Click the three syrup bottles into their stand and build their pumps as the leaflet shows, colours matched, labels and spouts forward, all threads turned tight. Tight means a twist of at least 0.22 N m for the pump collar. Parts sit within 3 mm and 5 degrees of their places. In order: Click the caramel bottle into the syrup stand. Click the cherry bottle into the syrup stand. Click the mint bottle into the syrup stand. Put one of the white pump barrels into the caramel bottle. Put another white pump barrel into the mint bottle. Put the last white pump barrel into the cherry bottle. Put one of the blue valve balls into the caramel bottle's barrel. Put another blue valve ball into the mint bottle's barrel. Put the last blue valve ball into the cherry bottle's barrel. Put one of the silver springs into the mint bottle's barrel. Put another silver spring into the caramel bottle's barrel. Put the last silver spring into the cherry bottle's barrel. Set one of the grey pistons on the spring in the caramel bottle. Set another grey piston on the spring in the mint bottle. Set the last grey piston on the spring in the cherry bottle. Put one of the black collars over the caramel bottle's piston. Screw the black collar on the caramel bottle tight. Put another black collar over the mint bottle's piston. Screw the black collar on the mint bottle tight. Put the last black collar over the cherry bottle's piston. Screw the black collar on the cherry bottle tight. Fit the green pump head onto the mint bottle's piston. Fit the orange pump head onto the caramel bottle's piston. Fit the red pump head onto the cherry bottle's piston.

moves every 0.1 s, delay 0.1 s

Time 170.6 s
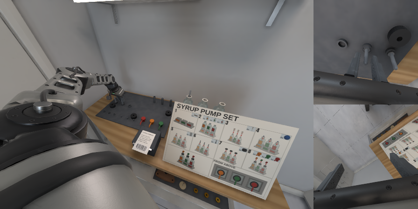C539 R608531239500600500428500570110e594485169 L431625415512595527408500539017e425543334 E544540

hold
L500500500500500500497
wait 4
L500491500
L502481499
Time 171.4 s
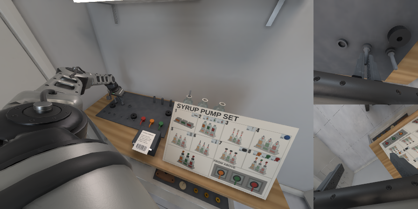C539 R608531239500600500428500570110e594485169 L431625415512595528408500539008e425543334 E544540

L507471497
L516466495
L526468492
L535474489
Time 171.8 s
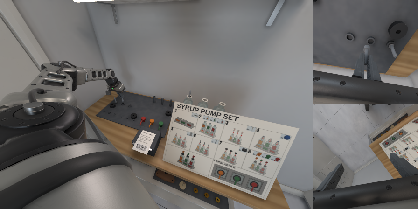C539 R608531239500600500428500570110e594485169 L434614414512595528408500539008e419537331 E544540

L542478487
L546480487
L547482486
Re500500501 L547482485e508495506
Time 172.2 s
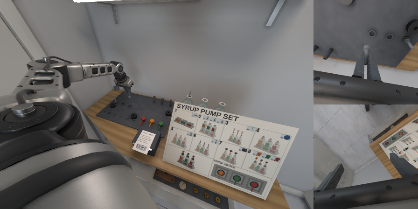C539 R608531239500600500428500570110e594485169 L455602408511595528408500539008e417534330 E544540

L547482485
L547481486
L547483485
L547482486
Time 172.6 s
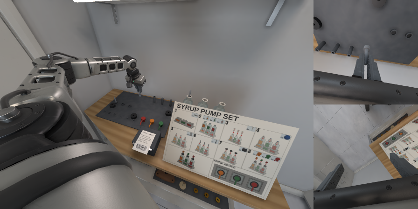C539 R608531239500600500428500570110e594485169 L473595402511595528408500539008e420532332 E544540

L547482486
L547481485
L547481485
L547481486e529490511
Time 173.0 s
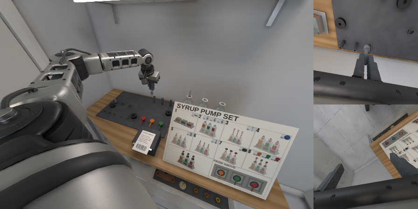C539 R608531239500600500428500570110e594485169 L494587395511595528408500539008e430531338 E544540

L546482486
L546482486
L547482485
L547481485
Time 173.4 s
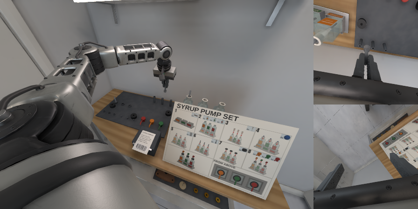C539 R608531239500600500428500570110e594485169 L518577388511595527408500539008e448526343 E544540

L547482485
L547484486e541490501
L547489486e542489498
L547495485
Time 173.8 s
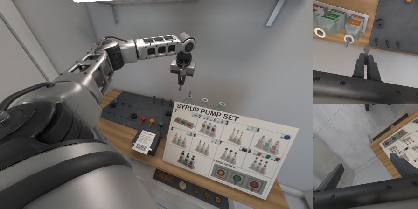C539 R608531239500600500428500570110e594485169 L539570382511596527408500539008e467522344 E544540

L547503485
L545511486
L541518488
L536521489
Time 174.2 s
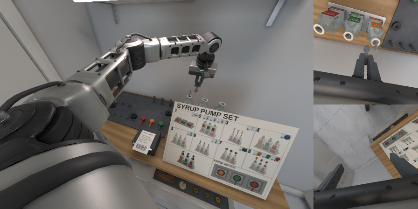C539 R608531239500600500428500570110e593484169 L559572376511596527408500539008e486524340 E544540

L525518492
L514511496
L506506498
L503503499
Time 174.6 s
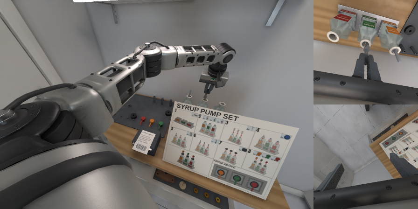C539 R608531239500600500428500570110e593484169 L569579373511596527408500539008e493527338 E544540

hold
L501501500
hold
L500500500
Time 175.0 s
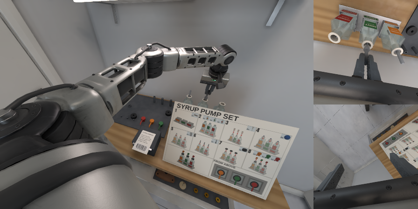C539 R608531239500600500428500570110e594484169 L570580372512595527408500539008e494527337 E544540

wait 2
L499501500
L499504499
L499509499
L499512500
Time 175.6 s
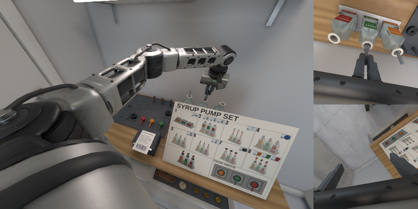C539 R608531239500600500428500570110e594485169 L569580372512595527408500539008e493528338 E544540

L499510500
L500507500e501501500
Le500497499
hold
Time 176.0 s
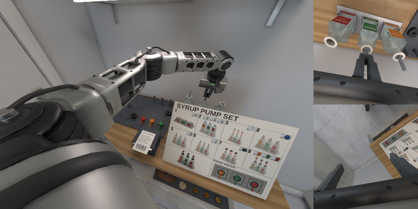C539 R608531239500600500428500570110e594485169 L569585372512595528408500539008e493529338 E544540

hold
hold
hold
hold
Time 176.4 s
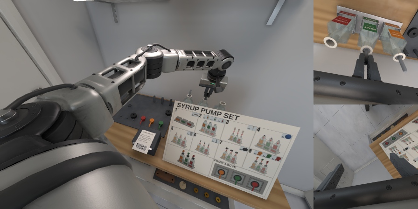C539 R608530239500600500428500570110e593484169 L569584372512595528408500539008e493528338 E544540

L500501500500500500514
hold
hold
hold
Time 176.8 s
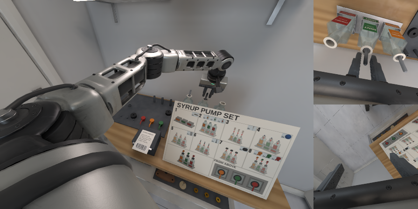C539 R608530239500600500428500570110e593484169 L569584372512595528408500539022e493528338 E544540

L500495500
L500486500
L498475501
L495465502
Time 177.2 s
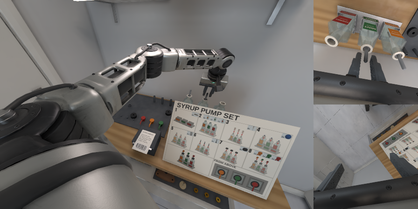C539 R608530239500600500428500570110e593484169 L569580372512595528408500539022e493525338 E544540

L488467504500499500504
L478477506500498500500
L467491511500497500500
L458504514501496500500e460499512
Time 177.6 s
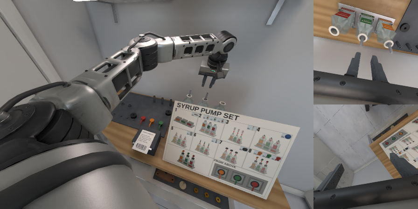C539 R608530239500600500428500570110e593484170 L563568374511595528408500538026e488521339 E544540

L453511515501495499500e454501511
L451514515501495499500
L451515516501495500500
L451516516501495500500
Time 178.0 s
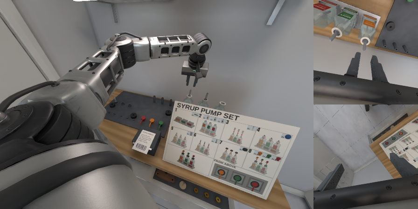C539 R608530239500600500428500570110e593484169 L541573381510595531405500531026e463523344 E544540

L452515516501495500500
L451515516501495500500
L451516516501495500500e462505494
L452516515501495500500
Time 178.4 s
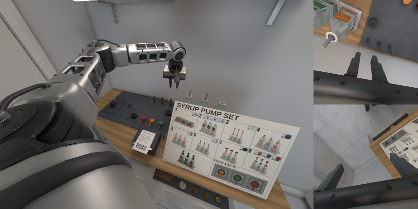C539 R608530239500600500428500570110e593484169 L521579387509594533403500524026e449526344 E544540

L452515515501496500500
L451516516501496500500
L451516516502495500500
L451516515502495500500
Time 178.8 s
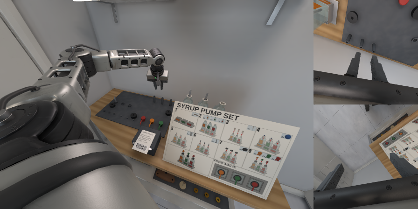C539 R608530239500600500428500570110e593484169 L497587395506593535401500516026e430530338 E544540

L452515515501495500500
L451515516501495500500
L451516516501495500500
L451516516502495500500
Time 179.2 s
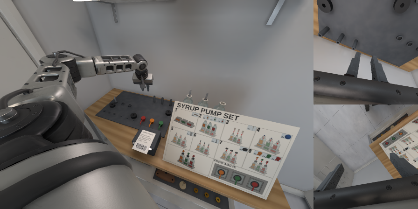C539 R608530239500600500428500570110e593484169 L475594402504593538400500509026e420533332 E544540

L452516515502495500500
L452515515501495500500
L451515516501495500500
L451516516502495501500
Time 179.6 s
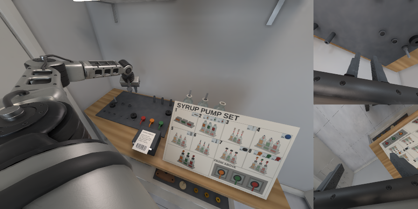C539 R608530239500600500428500570110e593484169 L453601409501592540400500501026e414534328 E544540

L451516515502495501500
L451515515501495500500
L452515515501496500500
L454515515502496500500
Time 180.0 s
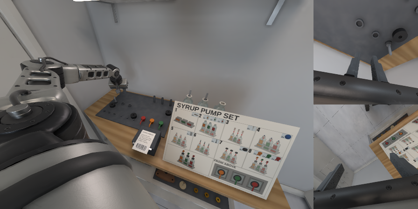C539 R608530239500600500428500570110e593484169 L431608416498591541400500494026e414535328 E544540

L461513513502496500500
L474508509501497500500
L486504505
L493502502
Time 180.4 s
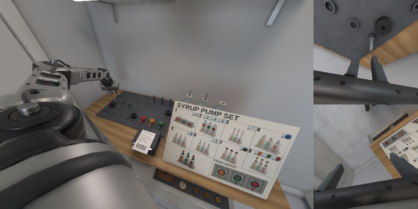C539 R608530239500600500428500570110e593484169 L416613421496590543401500489026e417537330 E544540

L497501501500499501500
hold
L500500500500500500500
hold
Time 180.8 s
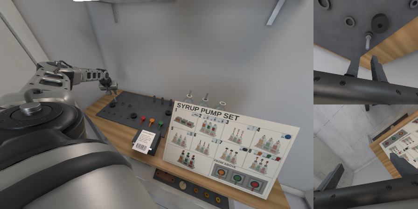C539 R608530239500600500428500570110e593484169 L415613421495590543401500488026e418537330 E544540

hold
hold
L500504500
L500509500
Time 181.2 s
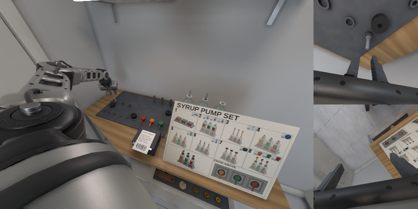C539 R608530239500600500428500570110e593484169 L415613421495590543401500488026e417537330 E544540

L500515500
L500519500
L499518500
L500515500
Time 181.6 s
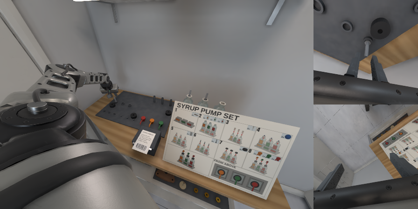C539 R608530239500600500428500570110e593484169 L415621421495590543401500489026e421540332 E544540

L500511500
L500507500
hold
hold
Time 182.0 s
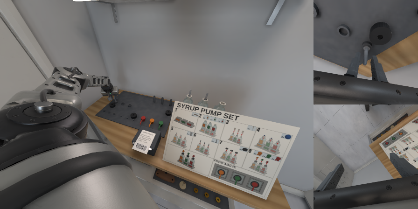C539 R608530239500600500428500570110e593484169 L415624421495590543401500489026e423542333 E544540

L501500500500500500481
hold
hold
hold
hold
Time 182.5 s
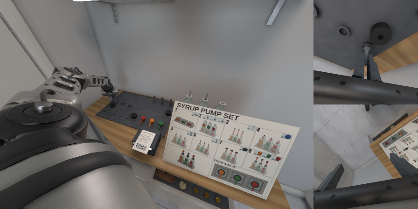C539 R608530239500600500428500570110e593484169 L415624421495590543401500488008e423542333 E544540

L500500500500500500497
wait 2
L500492500
L502482499
L508471497
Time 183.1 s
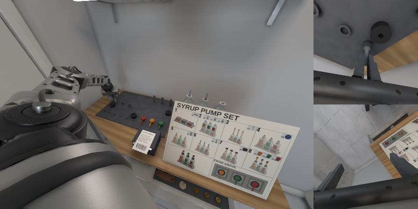C539 R608530239500600500428500570110e593484169 L415621421495590543401500489008e420540332 E544540

L516466495500501500500
L527468492500503500500
L536475488500504500500
L543480486500504500500
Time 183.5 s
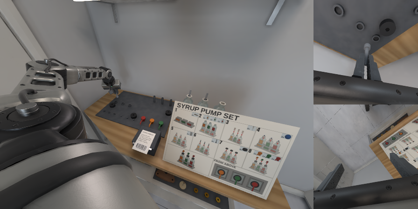C539 R608530239500600500428500570110e593484169 L427607417496590543400500492008e413534327 E544540

L547483485500504500500
L548483485500504499500
L548484484499504499500
L548484484499504500500
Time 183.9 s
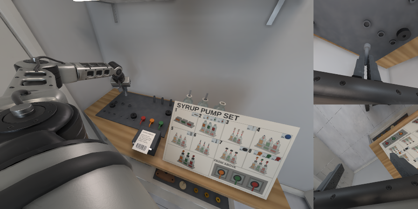C539 R608530239500600500428500570110e593484169 L445600411499590544400500497008e412533326 E544540

L549484485500504500500
L548484484500504500500
L548484484500504500500
L548483485500505500500
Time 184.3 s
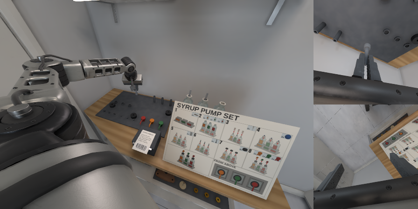C539 R608530239500600500428500570110e593484169 L469592403502590544400500504008e417534330 E544540

Re500500500 L548483484499505500500e519496513
L548484484500504500500
L548483485500504500500
L548484484499504500500
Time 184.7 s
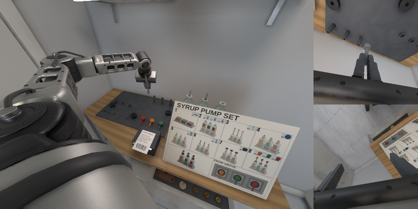C539 R608530239500600500428500570110e593484169 L491584396504590543401500511008e426532336 E544540

L548483484500504499500
L548484484500504500500
L548483484500505500500e533492511
L548483484500505500500e536489510
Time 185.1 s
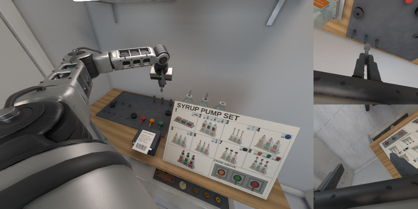C539 R608530239500600500428500570110e593484169 L510578390507590543401500517008e436531341 E544540

L547483485500504500500
L548484484500504500500
L548485484500504499500
L548487484500504499500
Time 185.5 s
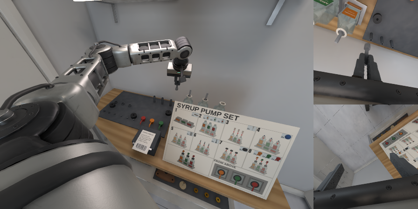C539 R608530239500600500428500570110e593484169 L534570382510590542403500524008e458527345 E544540

L548490484500504500500
L550493484500505500500e544492495
L550496484500505500500
L550499484500504500500
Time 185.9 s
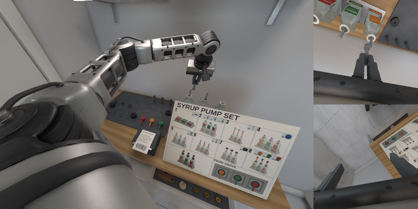C539 R608530239500600500428500570110e593484169 L556566375513590541405500530008e478523343 E544540

L549504483500504499500
L548509484501504499500
L546514485501504500500
L542519486500504500500
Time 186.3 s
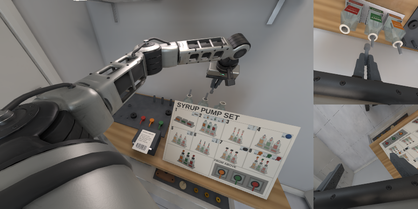C539 R608530239500600500428500570110e593484169 L577569368515590540407500536008e498525335 E544540

L536522488500504499500
L525518492
L514512496501501500500
L507507498
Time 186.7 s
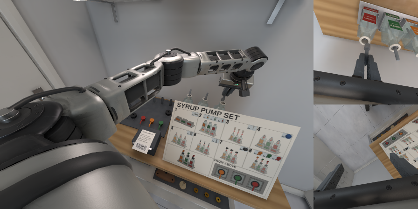C539 R608530239500600500428500570110e593484169 L589577364517590540408500539008e509530328 E544540

L504504499500501499500
L501501500
L500500500500500500500
hold
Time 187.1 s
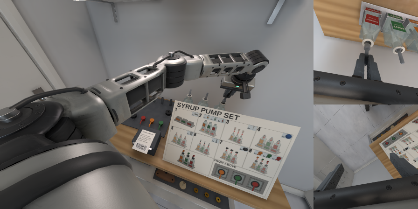C539 R608530239500600500428500570110e593484169 L590578364517590540408500540008e510530327 E544540

hold
hold
L499502500e499497501
L499505500
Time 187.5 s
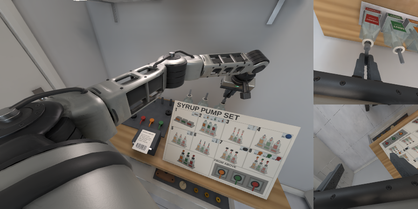C539 R608530239500600500428500570110e593484169 L590579364517590540408500540008e510530327 E544540

L500508500
L500512500
L500511500
L500508500
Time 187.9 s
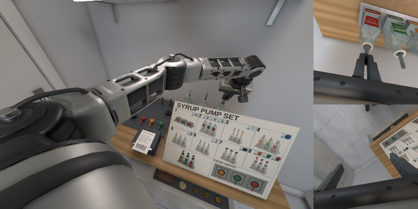C539 R608531239500600500428500570110e593484169 L590583364517590540408500540008e510532327 E544540

L500503500
hold
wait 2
L500500500500500500514
hold
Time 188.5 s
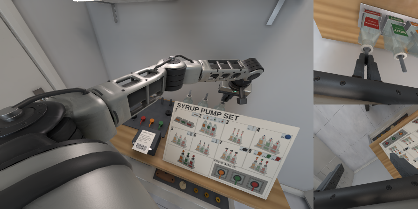C539 R608531239500600500428500570110e593484169 L590584364517590540408500540008e510533327 E544540

hold
hold
L500495500
L500486500
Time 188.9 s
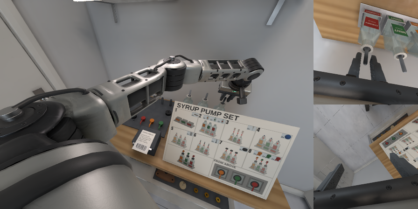C539 R608531239500600500428500570110e593484169 L590584364517590540408500540022e510533327 E544540

L498475500
L495466500
L487467502499500501536
L477479503497500501500
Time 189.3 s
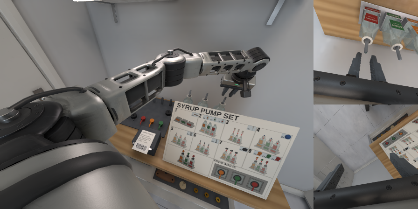C539 R608531239500600500428500570110e593484169 L589574364517590540408500540022e508528328 E544540

L466494505496500501500e468495522
L457507506496500502500e459500524
L452515506496500502500e455506523
L450518506495500502500e452507519
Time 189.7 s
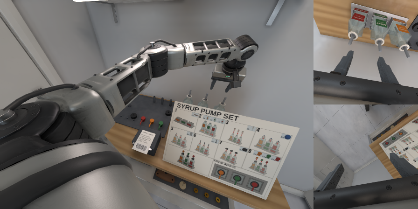C539 R608531239500600500428500570110e593484169 L575570366516592536408500540058e495525337 E544540

Re500500500 L450519506495500502500e454508515
L450520506495500503500
L450520506495500503500
L450521506495500502500
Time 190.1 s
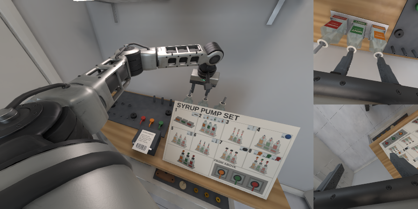C539 R608530239500600500428500570110e593484169 L550579369512595528408500540058e469530345 E544540

L451520506495500502500
L451521506495500503500
L451521506495500503500
L451522506495500502500
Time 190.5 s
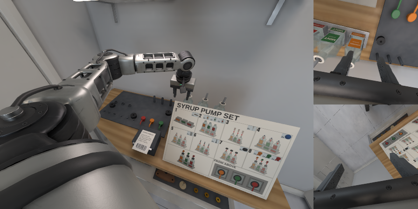C539 R608530239500600500428500570110e593484169 L528588371509597521408500540058e450534344 E544540

L452522506496499502500e464502492
L452523506496499502500
L453523506496500502500
L453525505495500502500
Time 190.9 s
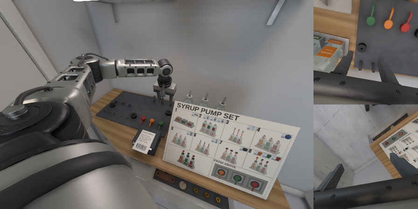C539 R608530239500600500428500570110e593484169 L506598374507599515408500539058e433536339 E544540

L453524506495500502500
L453524506496500502500
L453524506496500502500
L452524506496500502500
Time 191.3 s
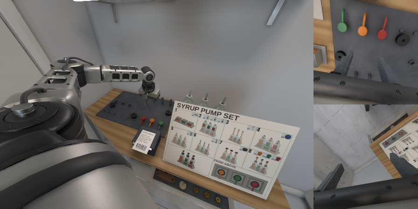C539 R608530239500600500428500570110e593484169 L485609376504600508408500540058e423537334 E544540

L453524506496500502500
L454524505496500502500
L462520504497500502500
L475513503498500502500
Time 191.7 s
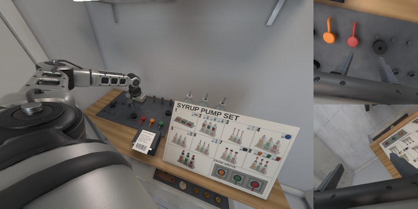C539 R608530239500600500428500570110e593484169 L467618378502600503408500540058e418536330 E544540

L486506502
L493503501499500500500
L496502501
hold
